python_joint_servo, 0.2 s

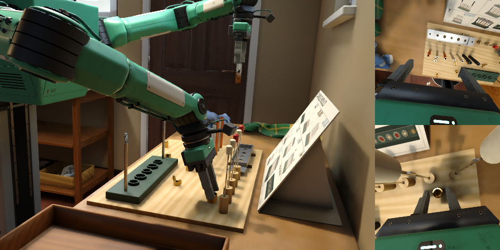R joints 87 33 -111 100 -118 62 -102, 631 -140 42, 34 0 -94, 0 -100 0, 38. L joints 112 48 -98 92 -75 98 -136, 617 296 350, 0 0 -100, 0 -100 0, 110. Torso joints 644. Base. Camera 778 -922 387, -26 94 -22, 96 28 4
right.servo_j([1.521, 0.580, -1.936, 1.753, -2.060, 1.091, -1.785])
right.gripper.move(0.038)
left.servo_j([1.953, 0.838, -1.715, 1.600, -1.314, 1.703, -2.381])
left.gripper.move(0.110)
torso.move(0.644)
base.move(0.000, 0.000, 0.000)

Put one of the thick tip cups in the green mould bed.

right.servo_j([1.512, 0.579, -1.939, 1.749, -2.070, 1.084, -1.783])
base.move(0.000, 0.000, -0.001)
